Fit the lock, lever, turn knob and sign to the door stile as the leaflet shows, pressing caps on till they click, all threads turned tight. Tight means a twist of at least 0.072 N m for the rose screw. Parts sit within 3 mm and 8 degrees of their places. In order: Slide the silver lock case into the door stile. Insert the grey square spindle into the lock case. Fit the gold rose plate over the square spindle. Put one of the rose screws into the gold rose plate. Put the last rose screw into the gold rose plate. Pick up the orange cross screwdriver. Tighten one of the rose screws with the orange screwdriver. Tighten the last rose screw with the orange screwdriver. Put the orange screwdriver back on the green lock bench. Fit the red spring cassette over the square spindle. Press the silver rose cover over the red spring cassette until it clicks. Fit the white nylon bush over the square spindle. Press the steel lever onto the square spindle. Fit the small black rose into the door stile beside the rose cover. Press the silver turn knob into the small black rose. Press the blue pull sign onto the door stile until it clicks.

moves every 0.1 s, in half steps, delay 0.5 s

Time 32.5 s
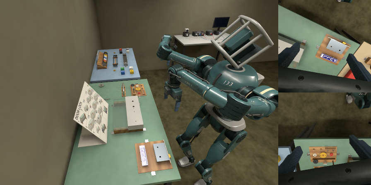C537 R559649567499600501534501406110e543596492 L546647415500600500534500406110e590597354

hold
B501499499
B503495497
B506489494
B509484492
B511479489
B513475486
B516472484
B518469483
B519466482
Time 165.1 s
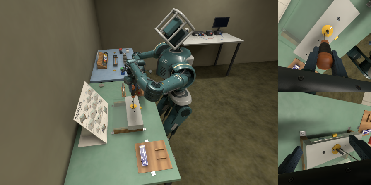C537 R505684509506585448540450423110e493653609 L488661470501600500581499559028e518612401

L500500500500384500500e504484501
L500500502500384500500
L500500502500384500500e501484504
L502500498502384500500
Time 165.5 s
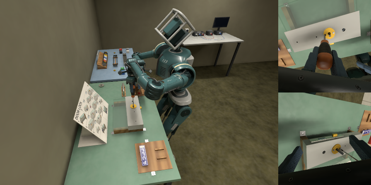C537 R505683509506585448540450423110e493653609 L487660470499600500525500597028e519610401

L500498498502382500500e508484499
L502500498502382500500
L500500502500384500500e503482504
L500500502500384500500
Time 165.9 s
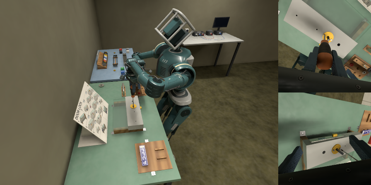C537 R505683509506585448540450423110e493653609 L487660470500600500442500581028e519606401

L500500502500384500500
L502500500502384500500e508478503
L500500500502382500500
L500498502500382500500
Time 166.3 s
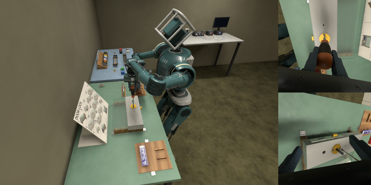C537 R505683509506585448540450423110e493653609 L488660469500600500400500506028e521603401

L502500502500384500500e505482505
L500500498502384500500
L500500498502384500500e507480507
L500498502500382500500
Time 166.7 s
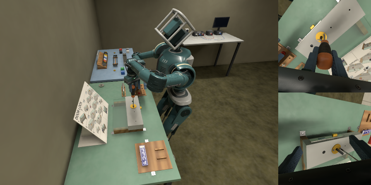C537 R505683509506585448540450423110e493653609 L488660470500600500431500427028e522599402

L500498502500392500500
L498500502500432500500
L498500500500476500500
L500500500
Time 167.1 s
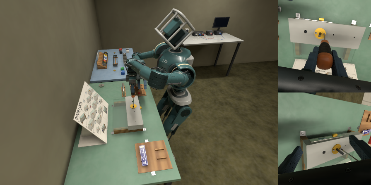C537 R505684509506585448540450423110e493654609 L488660470500600500502500400028e523596403

hold
hold
L502506500
L502512500500508500500e500500498
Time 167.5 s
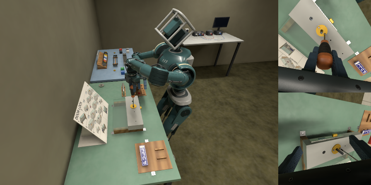C537 R505683509506585448540450423110e493653609 L487660470500600500569500427028e524592405

L502510500500548500500e499506496
L500506498500592500500e497516494
L501506496500612500500
L501506496500616500500
L500506498498618500500e493520495
L500506498498620500500
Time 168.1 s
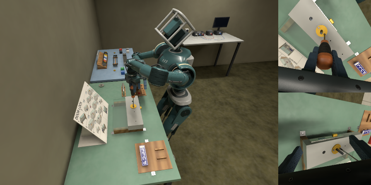C537 R505683509506585448540450423110e493653609 L488661470500600500567500426028e523592405

L498506498498618500500
L498506498498618500500e494516497
L498508498498618500500
L501508496498618502500
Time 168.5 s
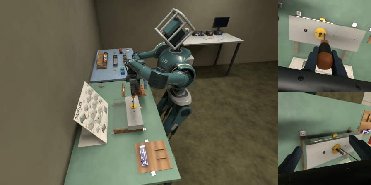C537 R505683509506585448540450423110e493653609 L488661470499600501498501400028e523596403

L501508496498618502500e494518499
L497508496498618500500e494512501
L496508499496618499500e492514501
L498508500496618501500e492516501
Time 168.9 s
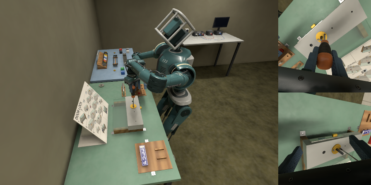C537 R505683509506585448540450423110e493653609 L488661470500600501421500439028e522600402

L498508498498618502500e497516496
L498508498498618502500e497516496
L498508498498618502500e496516497
L498508498498618502500e496516497
